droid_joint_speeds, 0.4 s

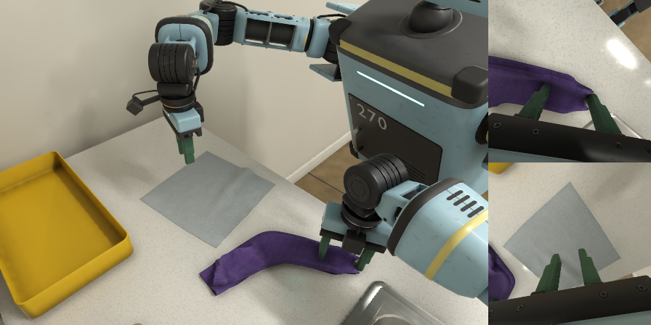R joints 124 34 -94 90 -82 92 -124, 541 -173 1025, 0 0 -100, -1 -100 0, 30. L joints 106 46 -89 133 -99 88 -49, 356 157 924, 4 -4 -100, -68 73 -5, 64. Torso joints 435. Base. Camera 694 385 1463, -36 -68 -64, -88 47 0

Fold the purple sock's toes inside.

[0.00, 0.00, 0.00, 0.00, 0.00, 0.00, 0.00, 0.73, 0.00, -0.06, 0.01, -0.07, 0.00, 0.00, -0.01, 0.51, 0.000, 0.000, 0.000, 0.000]
